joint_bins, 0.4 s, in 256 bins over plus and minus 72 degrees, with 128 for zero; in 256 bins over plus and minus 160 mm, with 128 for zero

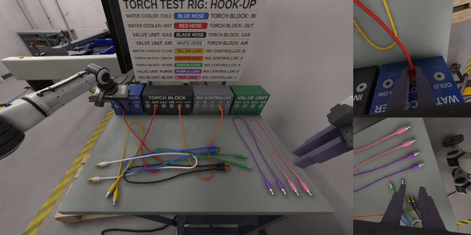R joints 125 88 -105 126 107 -95 -18, 338 -341 182, 11 17 -98, -85 53 0, 27. L joints 81 28 -75 54 66 -69 24, 725 259 78, 45 -1 -89, 4 100 0, 14. Torso joints 372. Base. Head -2 41. Camera 153 -2 490, 76 -2 -65, -3 -100 0

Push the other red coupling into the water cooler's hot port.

128 128 128 128 128 128 128 54 129 123 129 118 129 129 123 1 128 128 128 128 128 128
